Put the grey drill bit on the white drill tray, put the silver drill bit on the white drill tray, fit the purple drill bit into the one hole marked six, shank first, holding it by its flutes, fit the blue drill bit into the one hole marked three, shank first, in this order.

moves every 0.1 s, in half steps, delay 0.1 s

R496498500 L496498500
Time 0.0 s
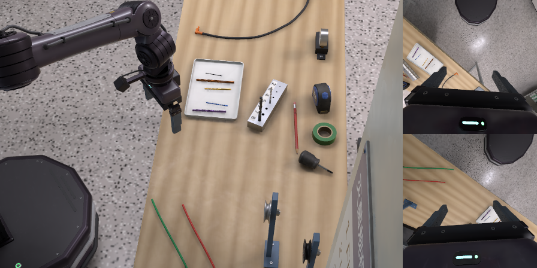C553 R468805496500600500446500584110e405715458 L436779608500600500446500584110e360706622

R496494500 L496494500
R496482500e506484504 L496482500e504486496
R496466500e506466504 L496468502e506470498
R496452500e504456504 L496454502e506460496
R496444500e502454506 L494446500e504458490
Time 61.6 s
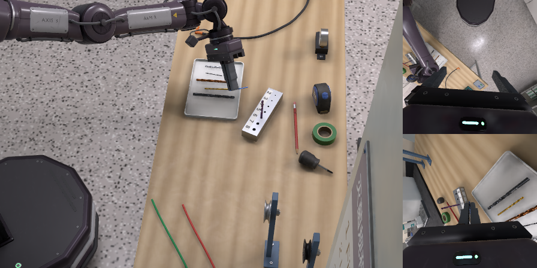C553 R512839543523573435444564553003e426771539 L436754608500600500446500584110e360681622

R512486496476472506500e502498498
R514484498476472506500e502494502
R512484498476474506500e504492502
R512486498476474506500e504494502
R514486500476474506500e502490508
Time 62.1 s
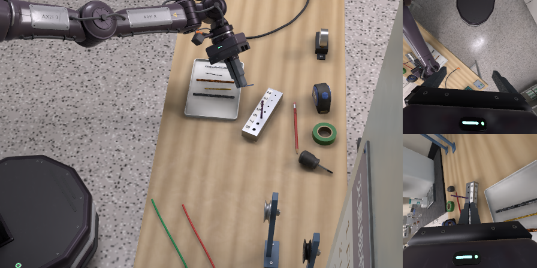C553 R518836543538557427429569517003e427771537 L437754608500600500446500584110e360681622

R514486500474474506500e502490510
R512486500476474506500e498492512
R512488498476474506500e496498510
R512486502476474506500e496500504
R510486502476474506500e500504496
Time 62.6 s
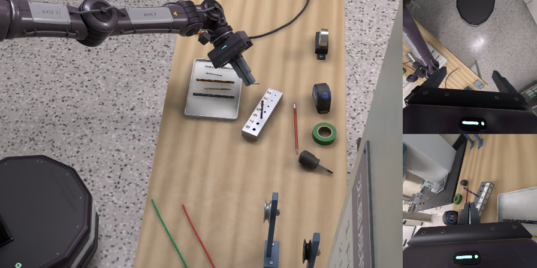C553 R524834543553542426425564482003e427770537 L436754608500600500446500584110e360681622

R512486502476472506500e504508490
R512488500474472506500e504508488
R512490500474474506500e504504490
R512492502476474508500e506506490
R512492504476474508500e504504488
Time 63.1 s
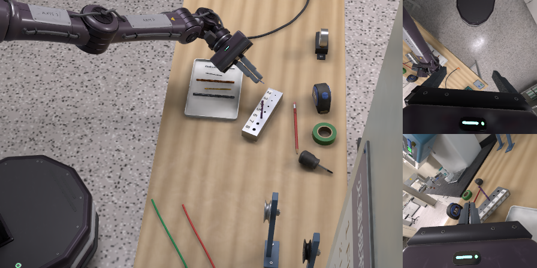C553 R529832544568529433430552452003e429771533 L436754608500600500446500584110e360681622

R512494504474474506500e502498488
R514492504474474506500e504498490
R514492504476474506500
R512494506476472506500
R514494504476472506500
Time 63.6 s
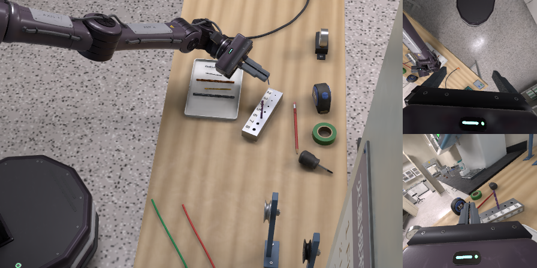C553 R535832546583519447444530423003e432771524 L436754608500600500446500584110e360681622

R512498504476474506500
R510506504476474506500
R506512506476476506500
R504514504478478506500
R500512502484482504500
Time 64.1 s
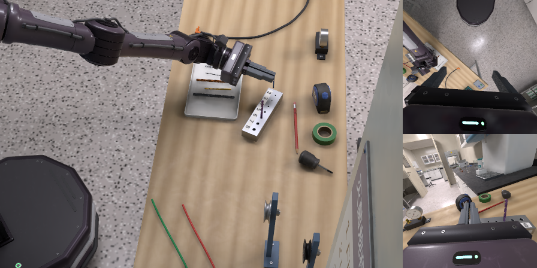C553 R539834547593514465464507407003e434769520 L437754608500600500446500584110e360681622

R498506500490488502500
R498500502494494502500
R496496500
hold
hold
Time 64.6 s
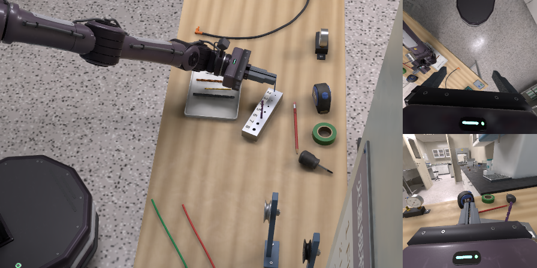C553 R540836547595514471471500404003e434769519 L437754608500600500446500584110e360681622

hold
hold
hold
R494494500
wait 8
R492496490500500498500
